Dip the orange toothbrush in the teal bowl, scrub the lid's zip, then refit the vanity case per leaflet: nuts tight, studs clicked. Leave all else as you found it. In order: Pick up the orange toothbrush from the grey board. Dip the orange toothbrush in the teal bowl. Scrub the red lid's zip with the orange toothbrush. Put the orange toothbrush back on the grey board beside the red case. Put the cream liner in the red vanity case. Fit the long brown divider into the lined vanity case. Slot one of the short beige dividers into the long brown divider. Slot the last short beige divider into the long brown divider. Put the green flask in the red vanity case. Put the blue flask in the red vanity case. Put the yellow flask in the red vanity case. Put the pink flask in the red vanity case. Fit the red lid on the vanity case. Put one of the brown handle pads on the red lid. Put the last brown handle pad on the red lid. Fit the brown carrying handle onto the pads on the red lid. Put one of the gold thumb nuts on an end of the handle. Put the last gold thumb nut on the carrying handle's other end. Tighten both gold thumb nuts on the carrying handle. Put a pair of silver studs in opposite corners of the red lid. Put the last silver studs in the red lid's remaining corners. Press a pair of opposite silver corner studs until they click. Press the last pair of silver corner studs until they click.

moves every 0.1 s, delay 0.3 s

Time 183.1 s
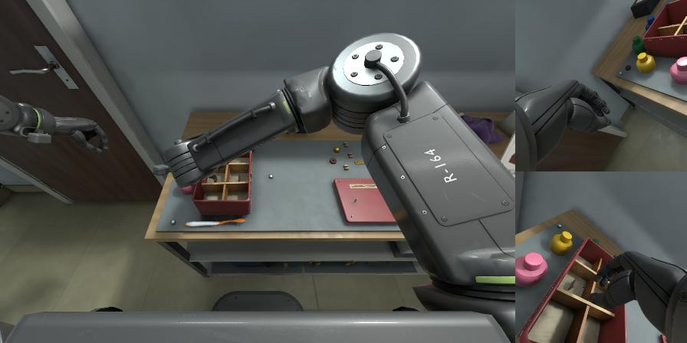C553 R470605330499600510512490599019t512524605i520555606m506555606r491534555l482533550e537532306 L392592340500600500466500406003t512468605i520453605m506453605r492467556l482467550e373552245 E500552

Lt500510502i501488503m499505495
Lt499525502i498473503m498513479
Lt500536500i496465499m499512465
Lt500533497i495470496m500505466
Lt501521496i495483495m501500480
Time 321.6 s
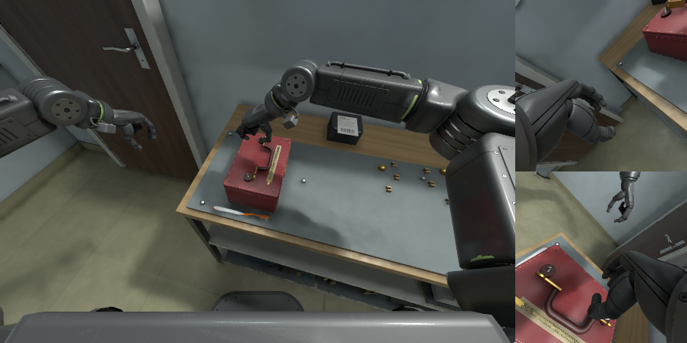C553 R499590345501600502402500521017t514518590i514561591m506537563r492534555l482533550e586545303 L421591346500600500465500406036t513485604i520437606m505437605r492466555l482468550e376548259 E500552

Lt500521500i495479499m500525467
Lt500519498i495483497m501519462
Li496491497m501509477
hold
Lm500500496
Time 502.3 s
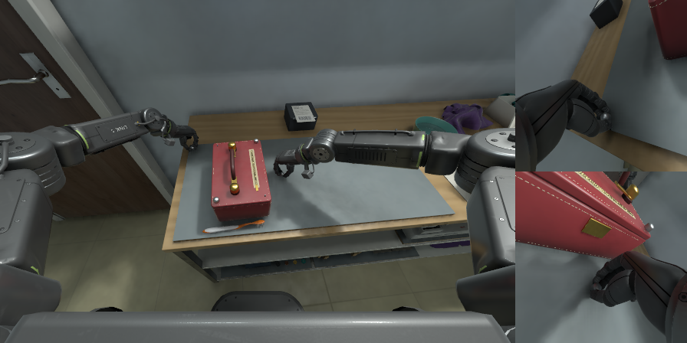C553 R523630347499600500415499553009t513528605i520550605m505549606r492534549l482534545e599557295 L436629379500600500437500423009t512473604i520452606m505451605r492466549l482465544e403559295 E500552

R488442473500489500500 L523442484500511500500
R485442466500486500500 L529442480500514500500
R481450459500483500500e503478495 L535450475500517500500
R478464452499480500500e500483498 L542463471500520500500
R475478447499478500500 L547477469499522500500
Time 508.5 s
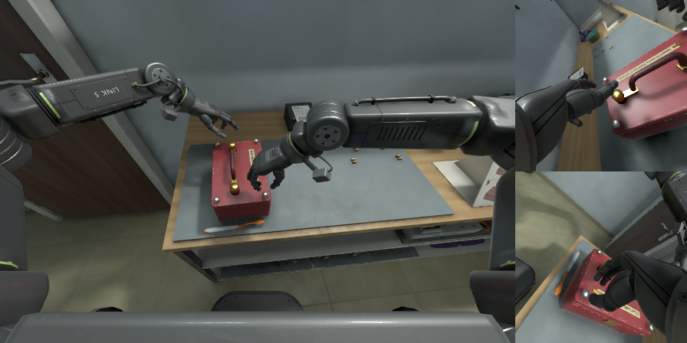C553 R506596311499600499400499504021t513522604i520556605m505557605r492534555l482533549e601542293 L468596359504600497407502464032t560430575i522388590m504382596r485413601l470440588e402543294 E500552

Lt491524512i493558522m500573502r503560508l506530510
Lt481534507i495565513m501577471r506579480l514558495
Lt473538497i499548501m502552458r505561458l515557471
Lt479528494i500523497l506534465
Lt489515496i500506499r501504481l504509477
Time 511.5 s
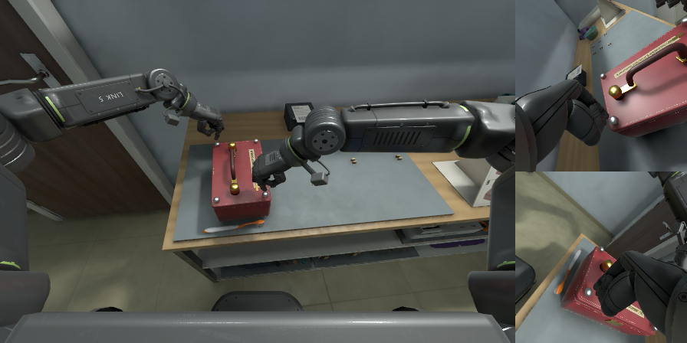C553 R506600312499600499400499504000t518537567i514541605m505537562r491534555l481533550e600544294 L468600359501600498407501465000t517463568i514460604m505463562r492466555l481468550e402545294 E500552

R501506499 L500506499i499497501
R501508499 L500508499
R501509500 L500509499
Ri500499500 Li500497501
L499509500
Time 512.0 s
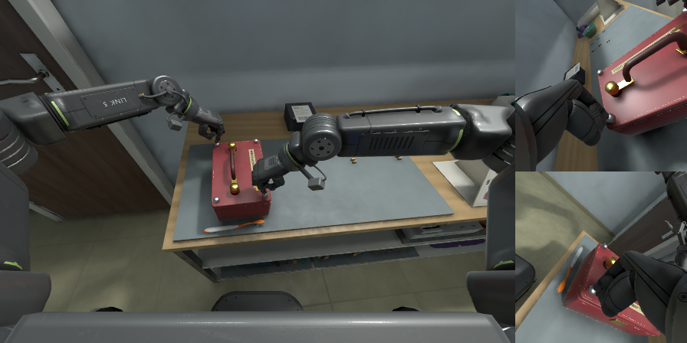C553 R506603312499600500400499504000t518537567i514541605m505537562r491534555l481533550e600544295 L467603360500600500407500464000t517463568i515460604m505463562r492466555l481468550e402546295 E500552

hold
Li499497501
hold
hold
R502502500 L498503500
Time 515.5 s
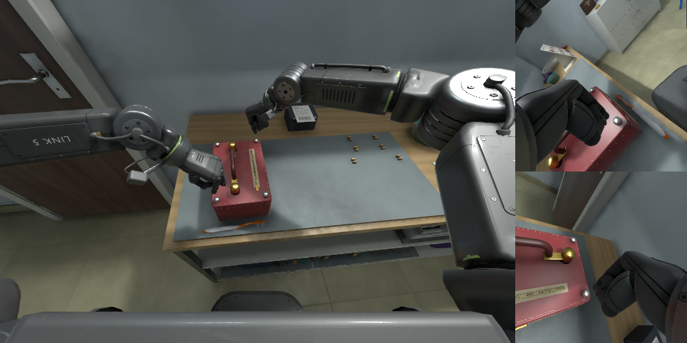C553 R500596363500600499422500563000t518537567i514540605m505537562r491534555l481533550e578541306 L474596308500600500400500507000t517463568i514460605m505463562r492466555l481468550e386541277 E500552

R501515500 L502515499
R501517500e497508502 L502518499
R501514499e498505501 L502515499
R501510499501500501500 L501511499500499501500
R500508498 L501508499
R501506499 L501506499
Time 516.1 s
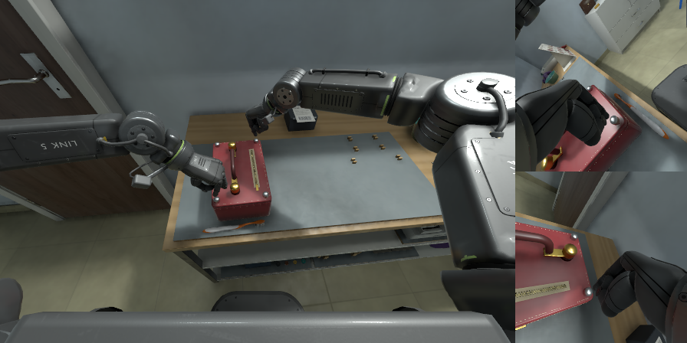C553 R500600364500600500422500563000t518537567i514540605m505537562r491534555l481533550e577542306 L474600308500600500400500507000t517463568i514460605m505463562r492466555l481468550e387543278 E500552

R501506499 L501506499500500500500
R501507499 L500508499
R501509499 L500509500
hold
hold
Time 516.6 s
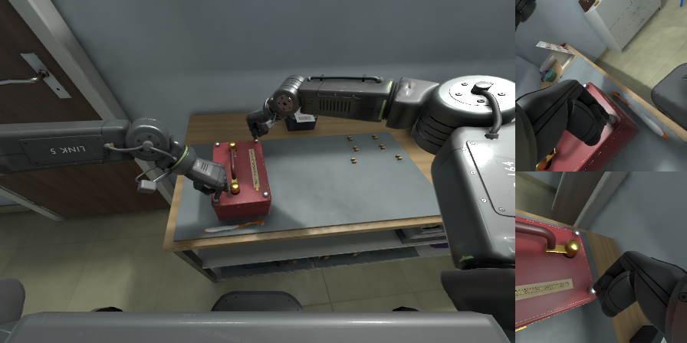C553 R499603364499600501422499563000t518537567i514540605m505537562r491534555l481533550e577543306 L475603308500600500400500506000t517463568i515461604m505463562r492466555l481468550e387544280 E500552

Li500498501
Li499497501
Li499496501
hold
R501504499i500501500 L498504500
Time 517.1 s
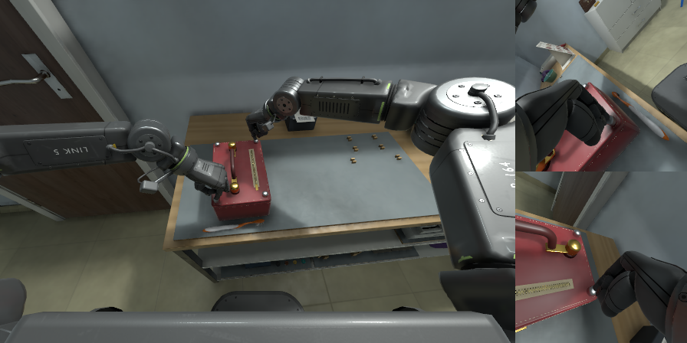C553 R499603364498600501422498563000t518537567i514540605m505537562r491534555l481533550e577544307 L475604309500600500400500506000t517463568i515462604m505463562r492466555l481468550e387544281 E500552

R501496499 L499499500i500497501
R501487499 L499493500t500499500
R501477499499500499500 L499487500i499497501
R501475498i500498500 L499482499i499496501
R501483497 L499479497i499498501
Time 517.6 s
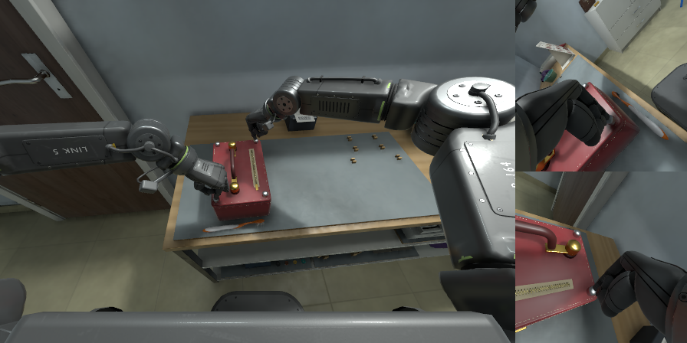C553 R499603364499600501422499563000t518537567i514541605m505537562r491534555l481533550e577544307 L475603308500600500400500506000t517464568i515462604m505463562r492466555l481468550e387544280 E500552

R501492497 L500482498
Ri500501500 L500489499500501500500
Ri500501500
hold
hold
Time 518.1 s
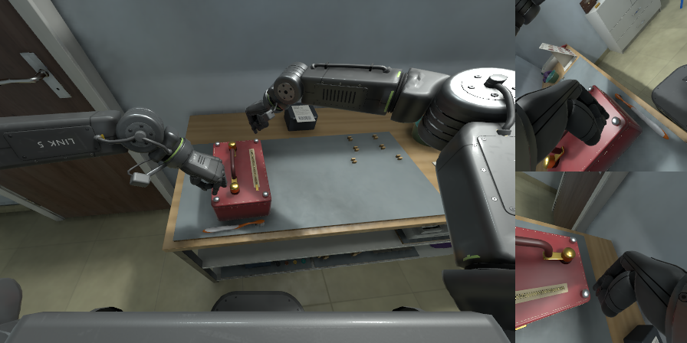C553 R500596363500600500422500563000t518537567i515539604m505537562r491534555l481533550e578540306 L474597308500600500400500507000t517463568i514460605m505463562r492466555l481468550e387542278 E500552

R513493496e509494496 L489493500500497500500
R526486492500501500500 L477486501500495500500
R540478489500502500500 L465478502500492500500
R547475486500503500500 L458475502500491500500
R551473485500503500500 L454473503500490500500
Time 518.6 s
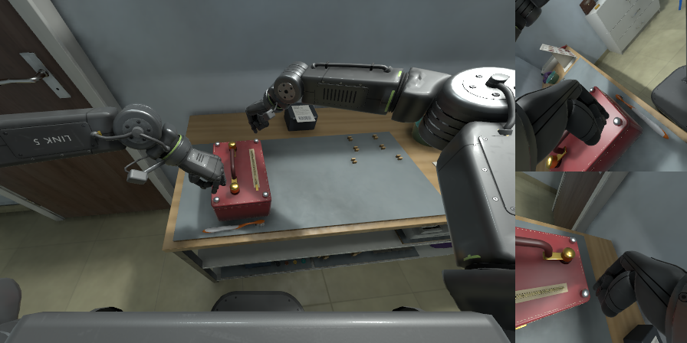C553 R500595363500600500422500563000t518537567i515540604m505537562r491534555l481533550e579540305 L473595308500600499400500507000t517463568i514459605m505463562r492466555l481468550e386541277 E500552

R551473485 L454473504500490501500
R547475487500502500500e534493475 L458475504500490501500
R540479489e527493478 L464479503500492501500
R527486492 L476486502
R514493495499501500500
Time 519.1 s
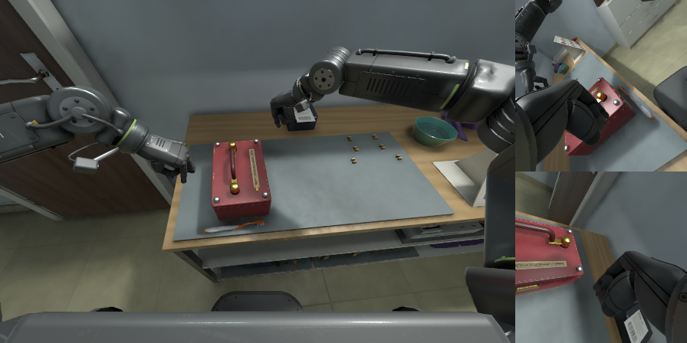C553 R519586358499600501425499566000t518537567i515540604m505537562r491534555l481533550e595536296 L456585310501600500400501494000t517463568i514459605m505463562r492466555l481468550e377543261 E500552

L496498500499499501500
hold
hold
hold
Lt500500502i500498501m500500501
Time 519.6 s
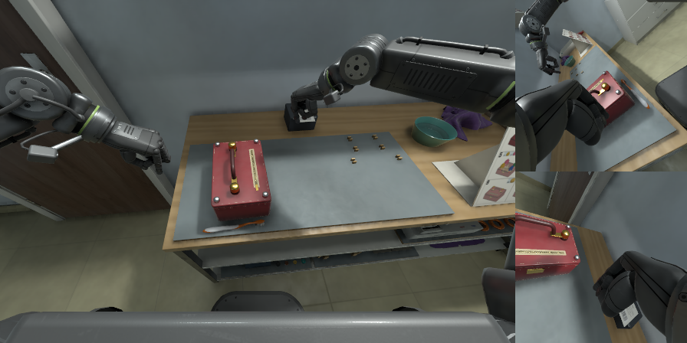C553 R530580356499600501426499567000t518537567i515540604m505537562r491534555l481533550e603534290 L446580311500600500401500486000t517463568i514459605m505463562r492466555l481468550e375544255 E500552

Lt499502515i499486503m500499510r500501504l500500501
Lt497516532i500471503m499491527r500499521l501502512
Lt496536534i501461500m498467539r498477542l499491533
Lt496544521i503464497m499450532r497454543l496464539
Li504475496m500461517r498446525l494445524
Lt499517499m500477502r500466506l496457506
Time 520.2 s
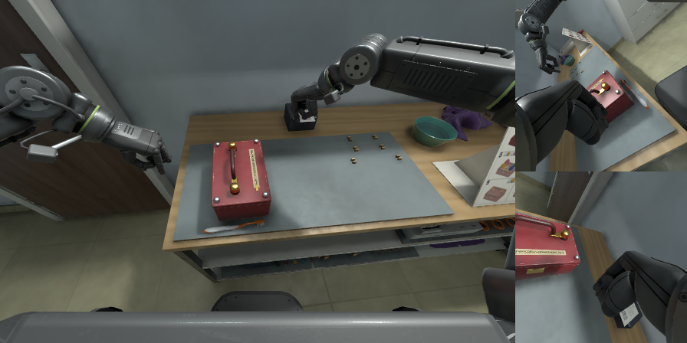C553 R530580356499600500426499567000t518537567i515540604m505537562r491534555l481533550e603534290 L446580311500600499401500486000t516465582i514448607m505463573r492468561l482469553e375544255 E500552

Lt500508499m500490499r501484498l499477495
Lr500493499l500490495
Ll500494497
Li500499500
Rt500500502i500503501m500500501
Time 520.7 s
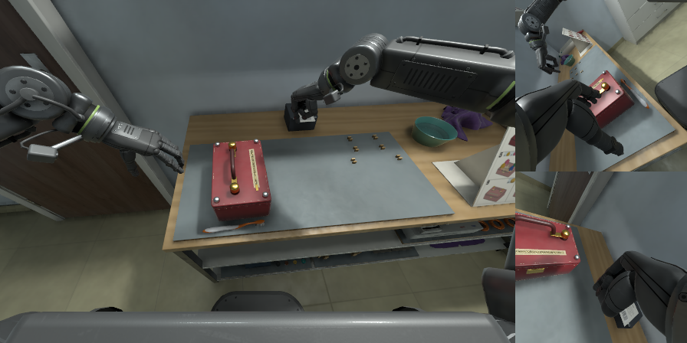C553 R530580356499600500426499567000t518537567i515540604m505537562r491534555l481533550e603534290 L446580311500600499401500486080t512509604i518412605m503414605r489415603l476418589e375544255 E500552

Rt499498515i499515504m500500510r500499504l500499501
Rt497484532i500532503m499511528r500501521l501498512
Rt496464535i502541500m498537540r498522542l499509532
Rt496456522i504530498m499549532r497552542l496537539
Ri503522496m500538515r497552526l494553525
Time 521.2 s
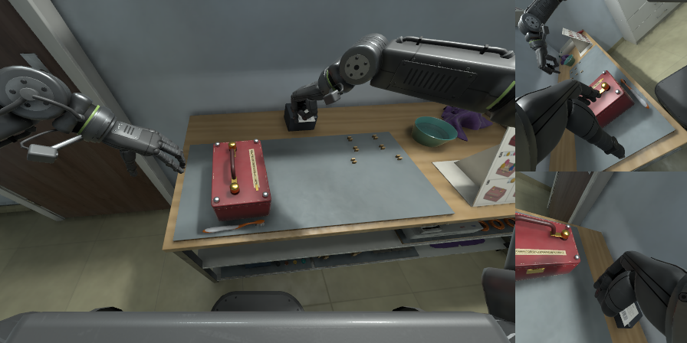C553 R530580356499600500426499567000t517537575i514549607m505536568r492533558l481532551e603534290 L446580311500600499401500486080t513511603i518412605m503411605r489410602l476412586e375544255 E500552

Rt499482498m500523502r500533506l496546505
Rm500510499r501514498l500521496
Rr501507499l500509495
Rm500502500
hold
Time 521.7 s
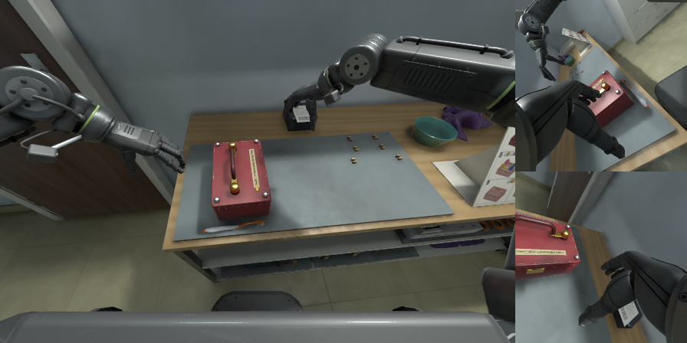C553 R530580356499600500426499567080t513491604i517588605m504586606r489584603l476582589e603534290 L446580311500600499401500486080t513511603i518412605m503411605r489410602l476412586e375544255 E500552

hold
hold
hold
hold
hold
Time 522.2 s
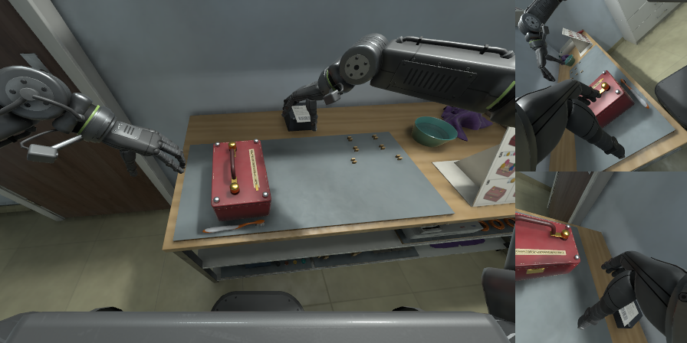C553 R530580356499600500426499567080t513490603i517589604m503590605r490590602l477585587e603534290 L446580311500600499401500486080t513511603i518412605m503411605r489410602l476412586e375544255 E500552

hold
hold
hold
hold
hold
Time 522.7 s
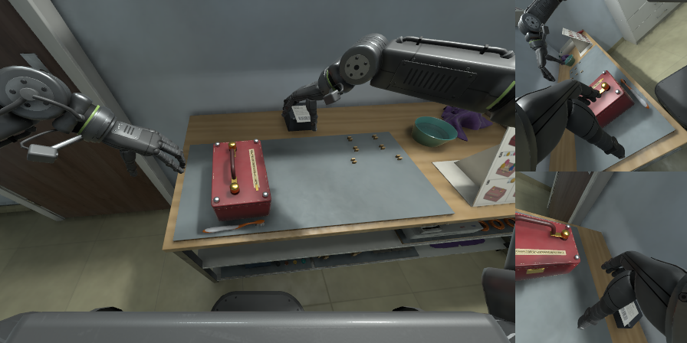C553 R530580356499600500426499567080t513490603i517589604m503590605r490590602l477585587e603534290 L446580311500600499401500486080t513511603i518412605m503411605r489410602l476412586e375544255 E500552

done
